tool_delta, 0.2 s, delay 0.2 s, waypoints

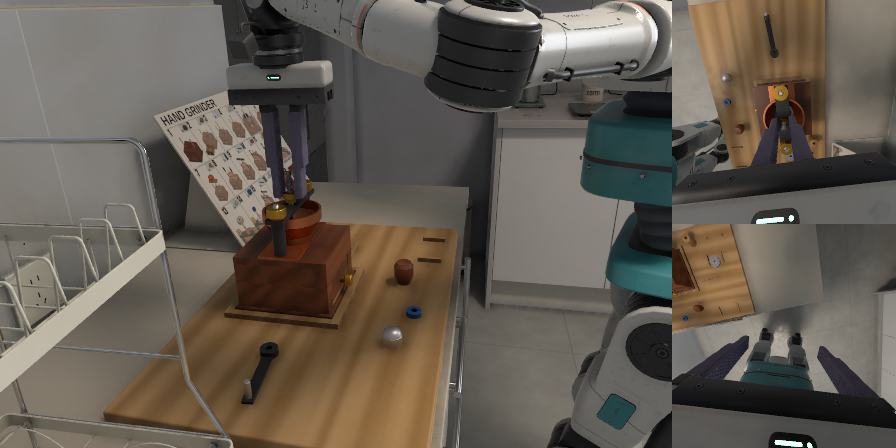R 302 67 1003, 0 100 0, 58 0 81, 128. L -76 226 690, 0 100 0, -98 0 22, 19. Base. Camera 415, -2 38 93, 100 5 0

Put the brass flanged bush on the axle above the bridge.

R500500500 L497501501501500500481 B500500500
